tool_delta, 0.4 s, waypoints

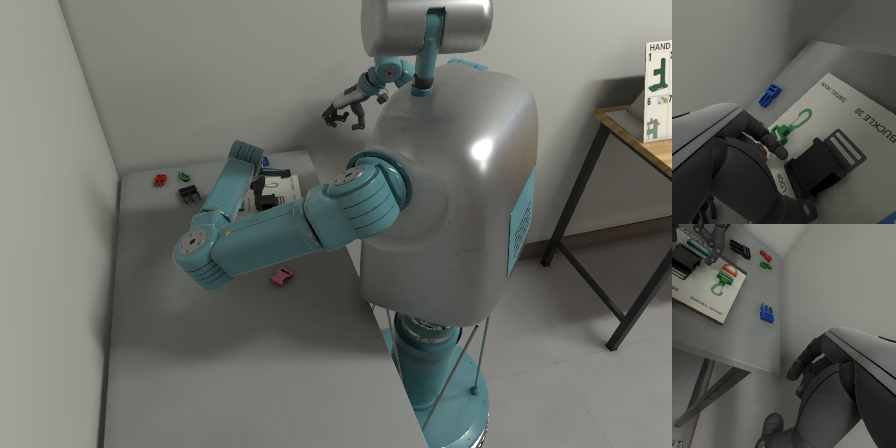R 39 748 1218, 0 100 0, -98 0 18, 26, tips 16 18 107, 16 75 107, 6 44 74. L -185 820 998, 0 100 0, 18 0 -98, 34, tips 16 -13 124, 15 -80 125, 7 -44 65. Base. Camera 852, 1 67 74, 100 -2 0

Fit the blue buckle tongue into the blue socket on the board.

R500500500500500500499t500501500i500500500m500500500 L506454481500500494502t499501500i500499500m500500508
